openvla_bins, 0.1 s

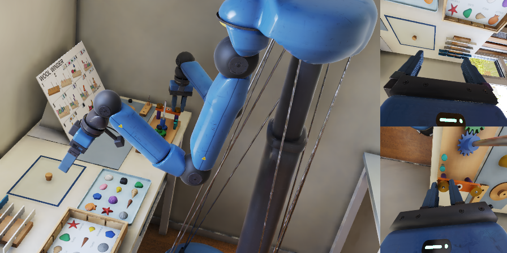R -53 -80 2075, -15 85 50, -98 -5 -21, 28. L -343 90 1391, -55 67 50, -20 47 -86, 94. Base. Camera 1071, 15 -85 -50

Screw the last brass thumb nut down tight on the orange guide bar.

128 128 128 121 167 151 0 128 128 128 128 128 128 255 128 128 128
